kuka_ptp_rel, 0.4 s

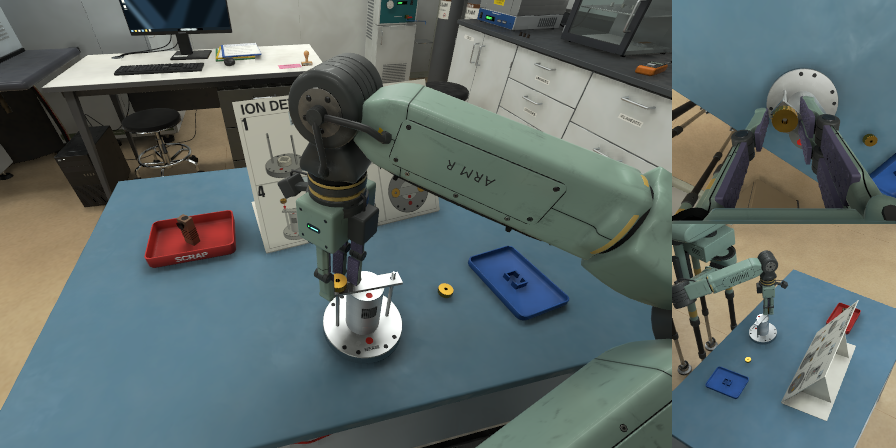R joints 79 106 -60 127 -58 103 12, 538 -60 137, 0 0 -100, 69 -72 0, 32. Torso joints 530. Base. Head -9 40. Camera 240 -13 489, 76 -11 -64, -15 -99 0

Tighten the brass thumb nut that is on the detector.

PTP_REL {A1 0.43, A2 0.06, A3 -0.23, A4 0.31, A5 -0.14, A6 -0.45, A7 -45.61}
SET_torso({t1 1.7})
